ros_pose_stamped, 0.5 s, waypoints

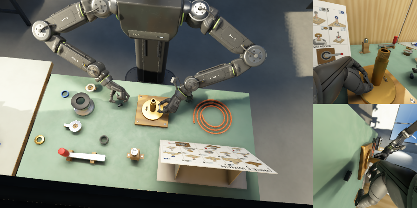R 408 -120 830, 81 14 -57, -17 98 0, 25, tips 13 13 91, 13 65 92, 5 37 62, -9 34 56, -18 34 49. L 416 85 838, -3 -70 -71, -100 4 -1, 13, tips 13 -21 105, 13 -56 106, 6 -37 59, -8 -35 52, -18 -33 48. Camera 840 64 1819, -41 0 -91, -9 100 4
right_pose: {position: {x: 0.4077, y: -0.1197, z: 0.8303}, orientation: {x: -0.077, y: 0.884, z: 0.041, w: 0.460}}
right_gripper: {position: 0.0251}
right_thumb: {thumb_x: 0.0135, thumb_y: 0.0132, thumb_z: 0.0906}
right_index: {index_x: 0.0132, index_y: 0.0650, index_z: 0.0919}
right_middle: {middle_x: 0.0053, middle_y: 0.0367, middle_z: 0.0619}
right_ring: {ring_x: -0.0087, ring_y: 0.0340, ring_z: 0.0556}
right_little: {little_x: -0.0184, little_y: 0.0336, little_z: 0.0491}
left_pose: {position: {x: 0.4158, y: 0.0853, z: 0.8376}, orientation: {x: 0.638, y: -0.669, z: 0.266, w: 0.273}}
left_gripper: {position: 0.0128}
left_thumb: {thumb_x: 0.0134, thumb_y: -0.0210, thumb_z: 0.1046}
left_index: {index_x: 0.0128, index_y: -0.0560, index_z: 0.1055}
left_middle: {middle_x: 0.0055, middle_y: -0.0368, middle_z: 0.0589}
left_ring: {ring_x: -0.0080, ring_y: -0.0345, ring_z: 0.0523}
left_little: {little_x: -0.0181, little_y: -0.0327, little_z: 0.0480}

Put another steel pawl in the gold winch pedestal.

right_pose: {position: {x: 0.4078, y: -0.1195, z: 0.8302}, orientation: {x: -0.077, y: 0.884, z: 0.040, w: 0.460}}
right_gripper: {position: 0.0253}
right_thumb: {thumb_x: 0.0129, thumb_y: 0.0124, thumb_z: 0.0906}
right_index: {index_x: 0.0132, index_y: 0.0649, index_z: 0.0919}
right_middle: {middle_x: 0.0053, middle_y: 0.0370, middle_z: 0.0615}
right_ring: {ring_x: -0.0087, ring_y: 0.0341, ring_z: 0.0550}
right_little: {little_x: -0.0181, little_y: 0.0336, little_z: 0.0491}
left_pose: {position: {x: 0.4159, y: 0.0841, z: 0.8273}, orientation: {x: 0.611, y: -0.694, z: 0.261, w: 0.280}}
left_gripper: {position: 0.0000}
left_thumb: {thumb_x: 0.0140, thumb_y: -0.0246, thumb_z: 0.1034}
left_index: {index_x: 0.0135, index_y: -0.0534, index_z: 0.1042}
left_middle: {middle_x: 0.0055, middle_y: -0.0369, middle_z: 0.0589}
left_ring: {ring_x: -0.0080, ring_y: -0.0346, ring_z: 0.0521}
left_little: {little_x: -0.0179, little_y: -0.0327, little_z: 0.0479}
